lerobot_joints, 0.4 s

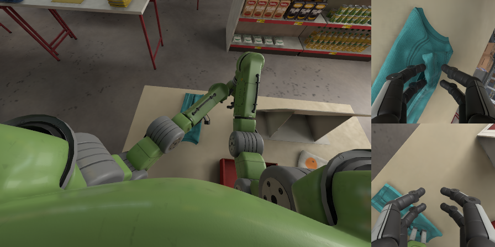R joints -1 -4 69 54 107 165 -124, 524 -181 108, 0 4 -100, -64 -77 -3, 30, tips 19 -23 147, 18 23 147, -18 23 146, -18 -23 147. L joints -37 3 81 2 57 -162 44, 400 29 45, -26 50 -83, -38 73 56, 30, tips 19 23 147, 18 -22 147, -18 -23 147, -18 23 146. Torso joints 669. Base. Camera 94 6 693, 42 5 -91, 11 -99 0
{"right_j1.pos": -1.0, "right_j2.pos": -3.8, "right_j3.pos": 68.5, "right_j4.pos": 53.7, "right_j5.pos": 106.9, "right_j6.pos": 165.1, "right_j7.pos": -123.5, "right_grip.pos": 24, "right_thumb_x.pos": 18.6, "right_thumb_y.pos": -23.0, "right_thumb_z.pos": 146.5, "right_index_x.pos": 18.4, "right_index_y.pos": 22.7, "right_index_z.pos": 146.5, "right_middle_x.pos": -18.4, "right_middle_y.pos": 22.8, "right_middle_z.pos": 146.2, "right_ring_x.pos": -18.4, "right_ring_y.pos": -23.1, "right_ring_z.pos": 146.9, "left_j1.pos": -37.4, "left_j2.pos": 3.1, "left_j3.pos": 81.5, "left_j4.pos": 2.2, "left_j5.pos": 56.7, "left_j6.pos": -162.0, "left_j7.pos": 43.9, "left_grip.pos": 23, "left_thumb_x.pos": 18.7, "left_thumb_y.pos": 23.0, "left_thumb_z.pos": 146.5, "left_index_x.pos": 18.4, "left_index_y.pos": -22.5, "left_index_z.pos": 146.8, "left_middle_x.pos": -18.4, "left_middle_y.pos": -22.6, "left_middle_z.pos": 146.8, "left_ring_x.pos": -18.4, "left_ring_y.pos": 22.7, "left_ring_z.pos": 146.3, "t1.pos": 668.5, "forward.pos": 0.0, "left.pos": 0.0, "turn_left.pos": 0.0}

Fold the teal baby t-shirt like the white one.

{"right_j1.pos": -1.1, "right_j2.pos": -3.9, "right_j3.pos": 68.6, "right_j4.pos": 53.7, "right_j5.pos": 106.9, "right_j6.pos": 165.1, "right_j7.pos": -123.5, "right_grip.pos": 24, "right_thumb_x.pos": 18.6, "right_thumb_y.pos": -23.5, "right_thumb_z.pos": 146.7, "right_index_x.pos": 18.4, "right_index_y.pos": 23.3, "right_index_z.pos": 147.2, "right_middle_x.pos": -18.4, "right_middle_y.pos": 22.7, "right_middle_z.pos": 146.3, "right_ring_x.pos": -18.4, "right_ring_y.pos": -23.0, "right_ring_z.pos": 146.9, "left_j1.pos": -37.1, "left_j2.pos": -0.2, "left_j3.pos": 82.9, "left_j4.pos": 7.1, "left_j5.pos": 56.3, "left_j6.pos": -159.9, "left_j7.pos": 41.7, "left_grip.pos": 25, "left_thumb_x.pos": 18.4, "left_thumb_y.pos": 22.9, "left_thumb_z.pos": 146.6, "left_index_x.pos": 18.4, "left_index_y.pos": -24.2, "left_index_z.pos": 147.0, "left_middle_x.pos": -18.4, "left_middle_y.pos": -23.3, "left_middle_z.pos": 146.7, "left_ring_x.pos": -18.4, "left_ring_y.pos": 22.9, "left_ring_z.pos": 146.8, "t1.pos": 668.5, "forward.pos": 0.1, "left.pos": 0.1, "turn_left.pos": 0.0}
